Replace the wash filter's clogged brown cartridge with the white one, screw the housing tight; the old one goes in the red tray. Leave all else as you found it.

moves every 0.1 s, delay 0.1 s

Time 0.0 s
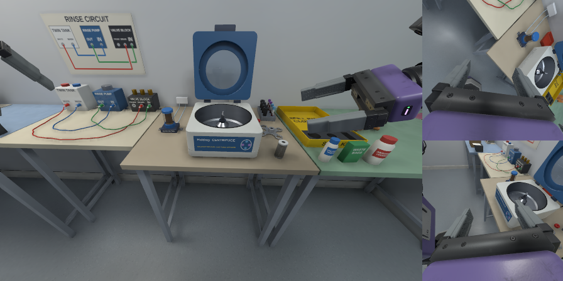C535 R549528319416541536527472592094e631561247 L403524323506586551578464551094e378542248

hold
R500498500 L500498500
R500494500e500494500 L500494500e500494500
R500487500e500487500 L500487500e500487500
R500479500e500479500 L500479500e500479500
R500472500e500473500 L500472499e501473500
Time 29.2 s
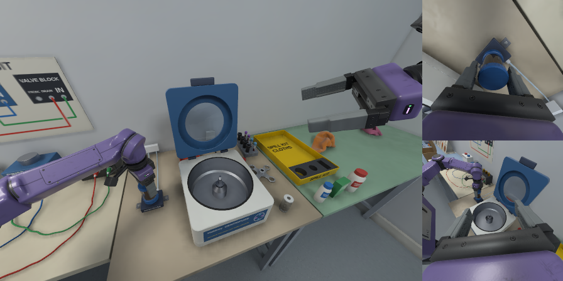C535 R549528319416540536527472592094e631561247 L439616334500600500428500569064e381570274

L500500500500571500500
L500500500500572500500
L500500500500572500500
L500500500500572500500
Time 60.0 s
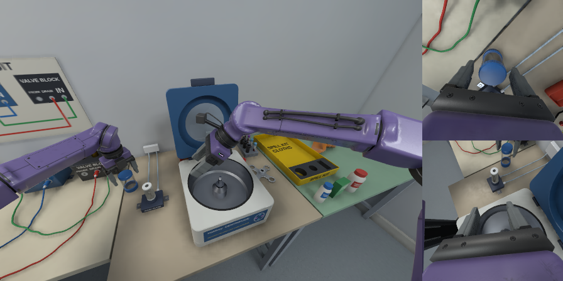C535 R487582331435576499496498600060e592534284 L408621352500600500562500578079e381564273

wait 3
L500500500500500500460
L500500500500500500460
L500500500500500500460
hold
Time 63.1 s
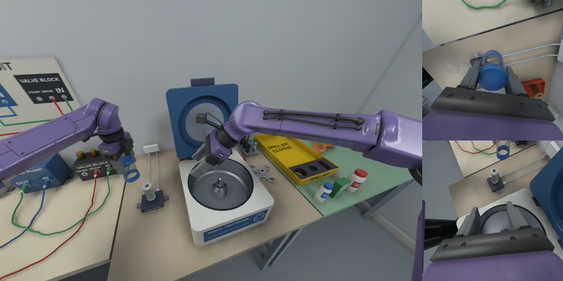C535 R487582331435576499496498600060e592534284 L421597345499600500508500600054e383555272

L520484488500477500500
L524488486500478500500
L528493483500478500500
L531499481499479500500
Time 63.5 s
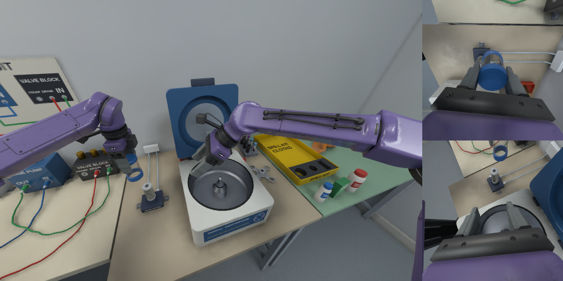C535 R487582331435576499496498600060e592534284 L428592341499600500482500598054e384554272

L530503480499481499500
L525504484499485499500
L518503488500489499500
L511502493
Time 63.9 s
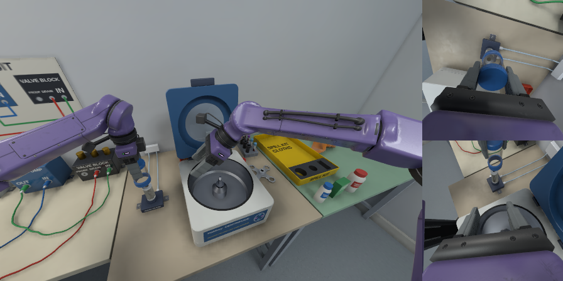C535 R487582331435576499496498600060e592534284 L437593335499600499463500593054e384555273

L506501496500497500500
hold
hold
hold
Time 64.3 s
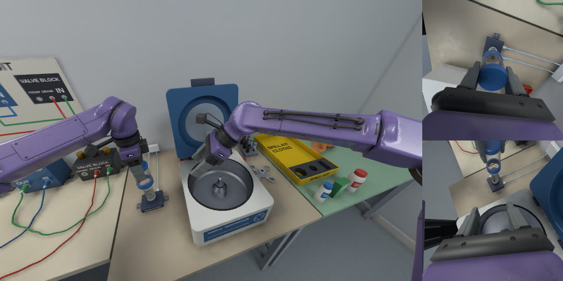C535 R487582331435576499496498600060e592534284 L439593334500600499459500591054e385555273

L499508500
L499518500501500499500
L499530500
L499538500
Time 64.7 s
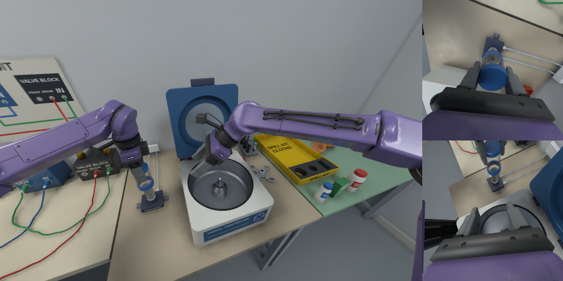C535 R487582331435576499496498600060e592534284 L439596334500600500459500591054e384556273

L500541500
L500540499
L500533499
L500525499
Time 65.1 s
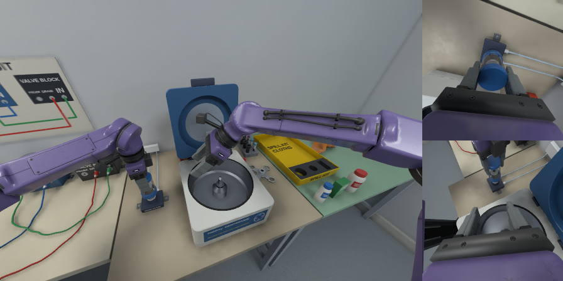C535 R487582330435576499496498600060e592534284 L439609334500600500459500591054e382562273

L500519500
L501515500
L501510500
hold
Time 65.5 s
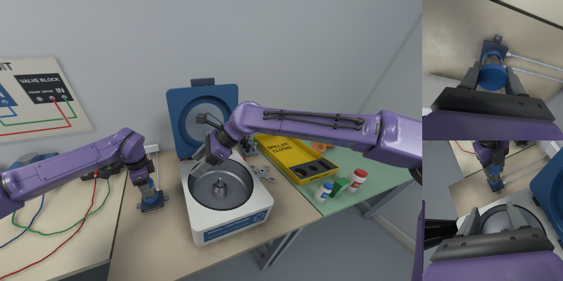C535 R487582331435576499496498600060e592534284 L439616334500600500459500591054e381565273

hold
hold
L500502500500516500500
L500502500500533500500
L500502500500552500500
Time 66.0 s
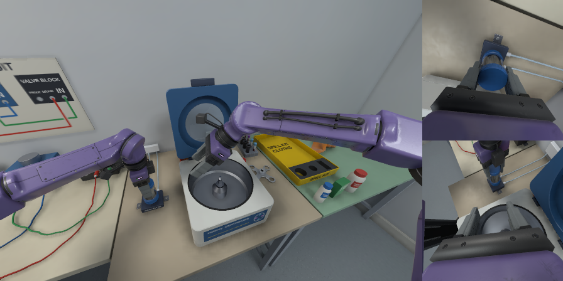C535 R487582331435576499496498600060e592535284 L439616334500600500461500592054e381565274

L500502500500563500500
R500500500 L500502500500570500500
L500502500500573500500
L500502500501574500500
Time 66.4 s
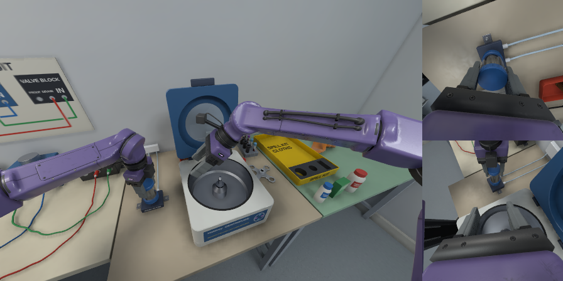C535 R487582331435576499496498600060e592534284 L439616334500600500523500597054e381563273

L500502500501574500500
L500502500501573500500e501497500
L500502500501573500500
L500502500501574500500
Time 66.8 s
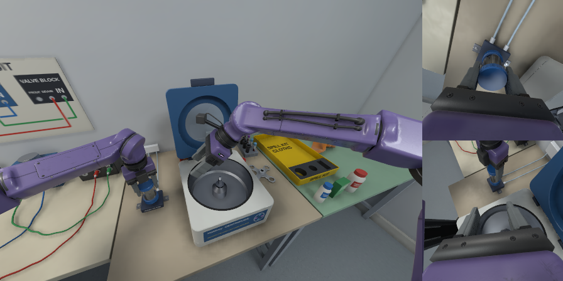C535 R487582330435576499496498600060e592534284 L439617334500600500587500549054e382561273

L500502500501574500500
L500502500501574500500
L500502500501573500500
L500502500501573500500
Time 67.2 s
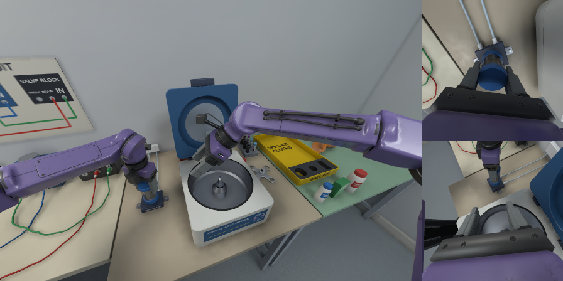C535 R487582330435576499496498600060e592535284 L439617334500600500595500469054e382559273

L500502500501574500500
L499502500501574500500e499499498
L499502500501574499500
L499502500501574499500
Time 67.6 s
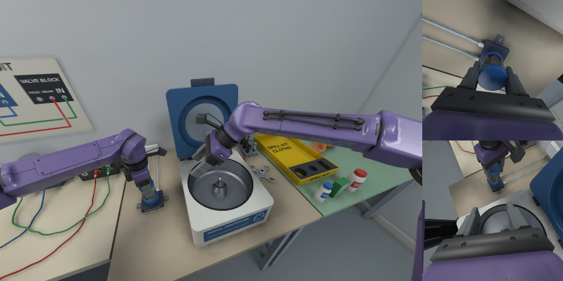C535 R487582330435576499496498600060e592535284 L439617334500600500542500409054e383557272

L499502500501573499500
L499502500500573499500
L499502501500573500500
L499502501500574500500
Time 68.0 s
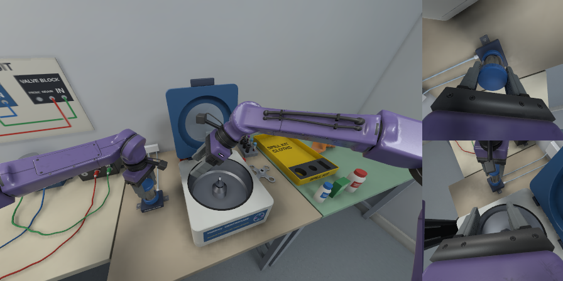C535 R487582330435576499496498600060e592534284 L439617334500600500462500408054e383556272

L499502501500573500500
L500502501500567500500
L500502501500557500500
L500502501500539500500
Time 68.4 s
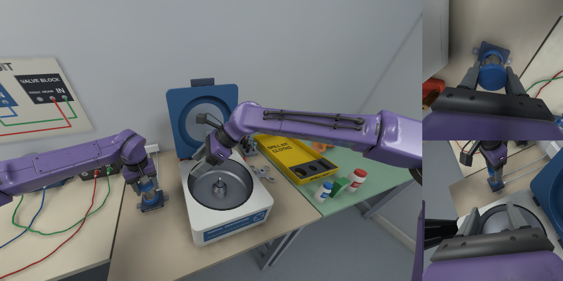C535 R487582331435576499496498600060e592534284 L439617334500600500407500464054e384554272

hold
hold
hold
hold
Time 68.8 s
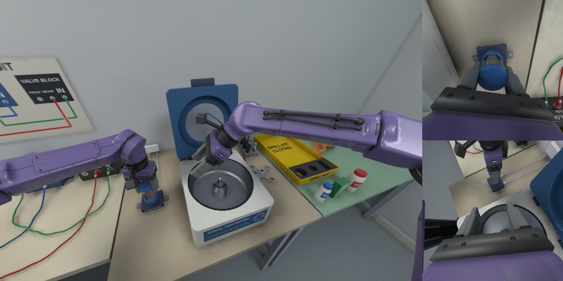C535 R487582331435576499496498600060e592534284 L439617334500600500400500496054e384554272

L500502501500491499511
L500502501500479499500
L500502501500461499500e497507500
L500500500500446500500
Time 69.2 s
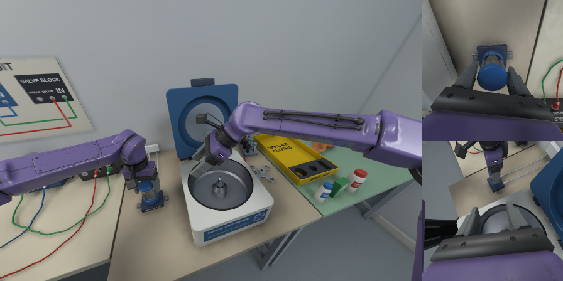C535 R487582330435576499496498600060e592534284 L439617334500600500401500489065e384554272

L500499499500436500500
L500500499500432500500
L500500500500431500500
L500500500500431500500
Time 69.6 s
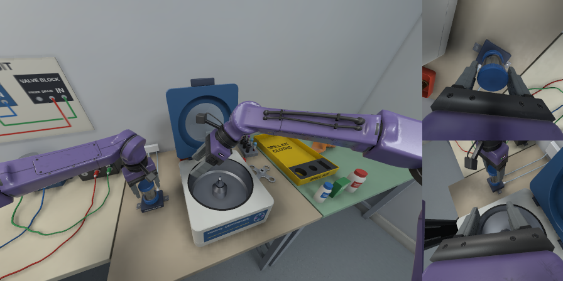C535 R487581330435576499496498600060e592534284 L439617334500600500428501431065e383556272

L500500500500431500500
L500500500500431500500
L500500500500431500500
L500500500500431499500e498508501
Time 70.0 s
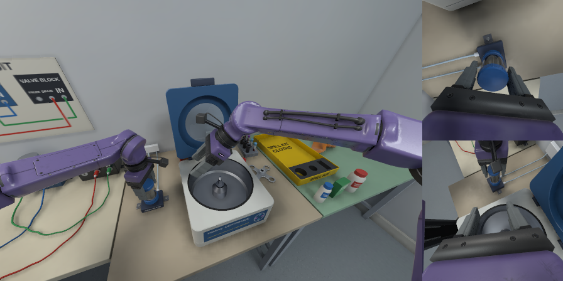C535 R487582330435576499496498600060e592534284 L439617334500600500498500400065e383557272

L500500500500431499500
L500500500500431500500
L500500500500431500500
L500499500500431500500
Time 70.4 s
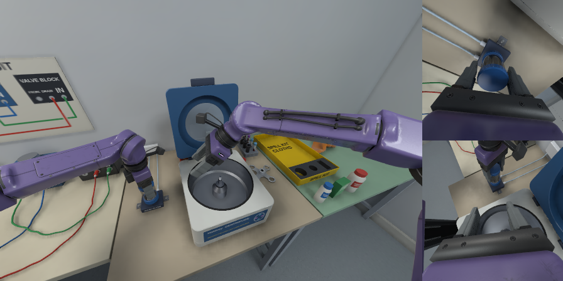C535 R487581330435576499496498600060e592534284 L439617334501600500569500427065e382559272

L500500500500431500500
L500500499500431500500
L500500500500431500500
L500500500500431500500e498508501
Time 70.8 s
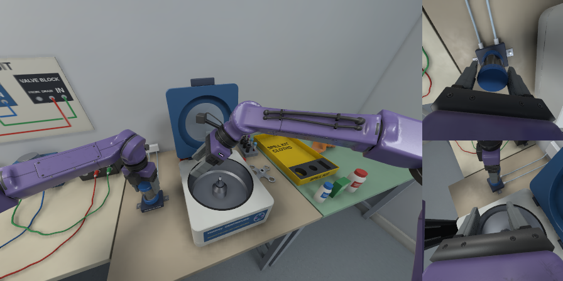C535 R487581330435576499496498600060e592534284 L439617334500600500600500497065e382560272

L500500500500430500500
L500500500500430500500
L500500500500431500500
L500500500500432499500
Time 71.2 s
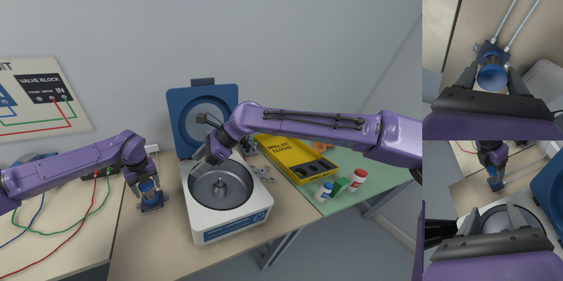C535 R487581330435576499496498600060e592534284 L439617334500600500572500569065e382562273

L500500500500438499500
L500500500500447500500
L500500500500466500500
L500500499500488500460
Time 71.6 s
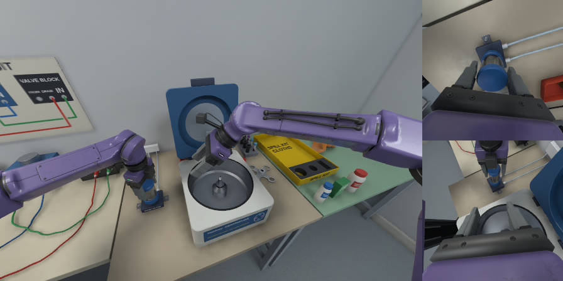C535 R487582330435576499496498600060e592534284 L439617334500600501509499600065e381564273

L500500499500515500460
L500500499500538500460
L500500500500555500490
L500500500500566500490
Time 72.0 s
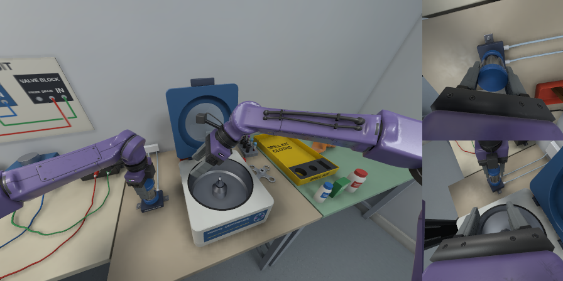C535 R487582330435576499496498600060e592534284 L439617334500600500512500599054e381564273

L500500500500570500490
L500500500500572500500e501497500
L500500500500572500500
L500500500500573500500
